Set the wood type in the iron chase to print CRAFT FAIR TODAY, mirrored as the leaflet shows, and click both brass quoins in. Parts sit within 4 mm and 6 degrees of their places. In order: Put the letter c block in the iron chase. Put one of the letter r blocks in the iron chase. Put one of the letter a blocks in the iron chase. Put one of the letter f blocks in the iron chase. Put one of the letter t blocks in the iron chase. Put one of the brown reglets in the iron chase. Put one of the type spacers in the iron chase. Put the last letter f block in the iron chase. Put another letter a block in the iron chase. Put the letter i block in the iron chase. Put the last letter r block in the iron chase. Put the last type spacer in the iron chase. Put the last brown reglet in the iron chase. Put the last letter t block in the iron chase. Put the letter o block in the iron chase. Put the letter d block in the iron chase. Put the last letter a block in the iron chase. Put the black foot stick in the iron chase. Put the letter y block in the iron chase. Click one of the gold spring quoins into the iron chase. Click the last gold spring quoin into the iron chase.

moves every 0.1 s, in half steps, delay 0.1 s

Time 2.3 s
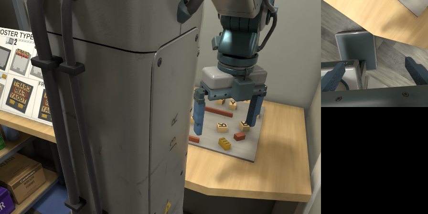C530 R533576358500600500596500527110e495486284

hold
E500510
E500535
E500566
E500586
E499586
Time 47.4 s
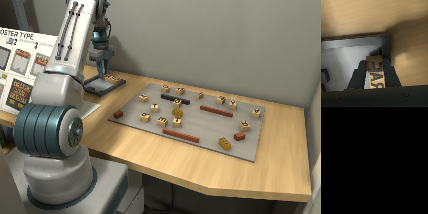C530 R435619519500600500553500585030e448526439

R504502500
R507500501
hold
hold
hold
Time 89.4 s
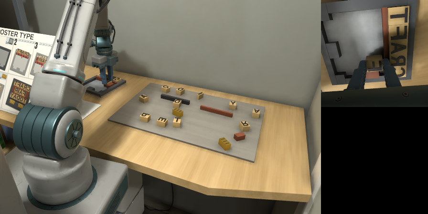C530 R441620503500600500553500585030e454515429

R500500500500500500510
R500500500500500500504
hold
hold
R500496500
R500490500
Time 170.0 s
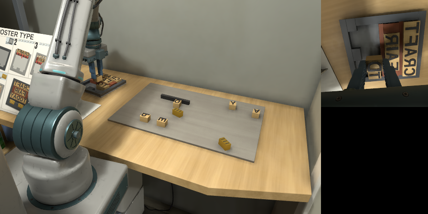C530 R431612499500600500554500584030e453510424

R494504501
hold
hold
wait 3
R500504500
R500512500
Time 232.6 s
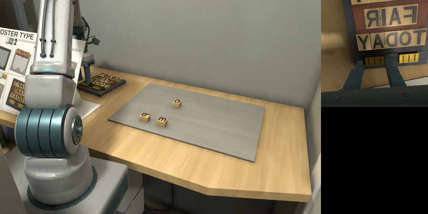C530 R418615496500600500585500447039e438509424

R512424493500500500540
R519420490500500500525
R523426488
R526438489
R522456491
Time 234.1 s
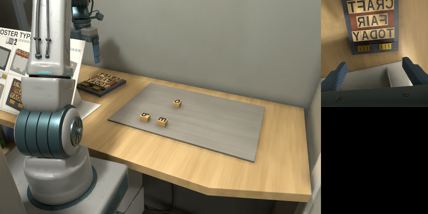C530 R426590493500600500585500447100e441500411

hold
hold
hold
hold
hold
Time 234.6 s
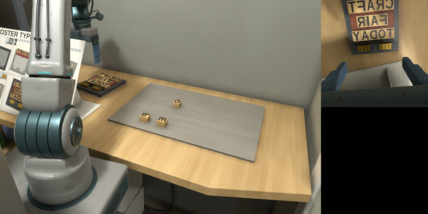C530 R426590493500600500585500447100e441500411

done
